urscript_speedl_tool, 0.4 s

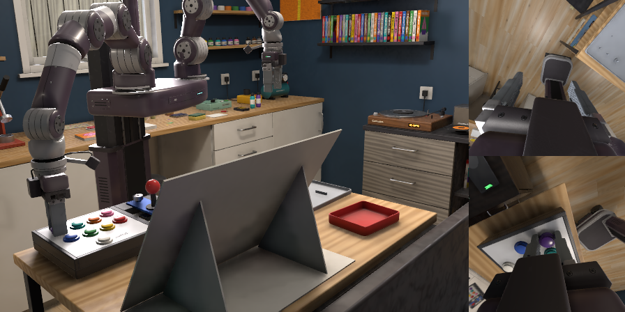R -392 385 914, 0 100 -1, -55 0 84, 32. L 131 176 1623, 0 100 0, -39 0 -92, 94. Base. Camera 1263, -1 25 97, 100 3 0

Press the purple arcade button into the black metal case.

speedl(in_tool([0.001, -0.001, -0.008, -0.01, 0.00, -0.01]), a=5) # right
rq_move(127) # right
speedl(in_tool([0.000, 0.000, 0.000, 0.00, 0.00, 0.00]), a=5) # left
rq_move(0) # left
set_base([0.000, 0.000, 0.000])
